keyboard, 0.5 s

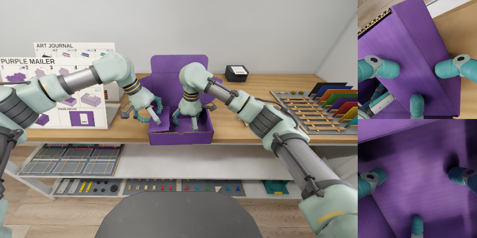R 45 456 452, -1 100 0, -68 -1 -73, 86, tips 0 -51 147, 44 25 147, -45 26 147. L -95 399 430, 38 92 1, -92 38 -3, 47, tips 0 31 132, 27 -15 132, -27 -16 132. Base. Head 0 43. Camera 474, 0 68 73, 100 0 0

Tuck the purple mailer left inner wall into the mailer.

R> x15 index -2 1 0 middle 1 0 -1 L> f16 j18 index 1 0 1
